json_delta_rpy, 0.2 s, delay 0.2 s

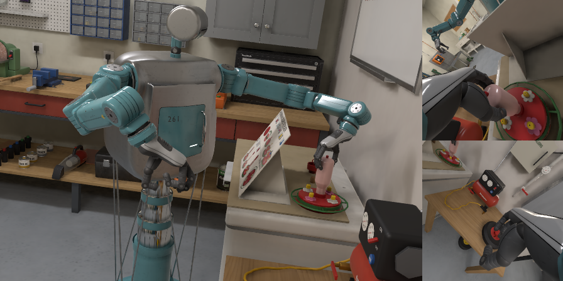R 600 -379 261, 0 0 -100, 61 79 0, 26, tips 16 18 107, 16 75 108, 6 44 74. L 477 401 165, 1 0 -100, 16 99 0, 48, tips 16 -15 124, 24 -78 125, 6 -77 125. Base. Camera 1360 -918 682, -72 62 -29, 62 77 10

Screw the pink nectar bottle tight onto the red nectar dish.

{"left": {"rotation": {"roll": -0.2, "pitch": 0.0, "yaw": -1.7}, "grip": 0.34}}
